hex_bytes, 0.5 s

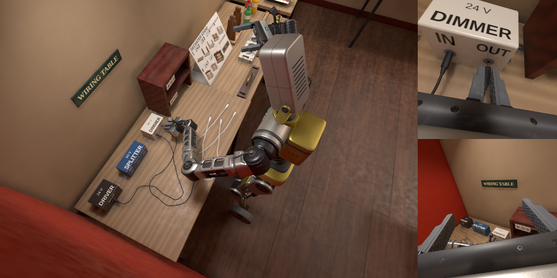R 133 641 803, -98 7 -21, -21 -2 98, 110. L -241 1195 717, -73 60 33, 42 0 91, 10. Base. Camera 1239, 1 88 47, 100 -1 0

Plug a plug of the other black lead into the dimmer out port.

8008008008008008000008D97D989E806850813FFA7FC800801
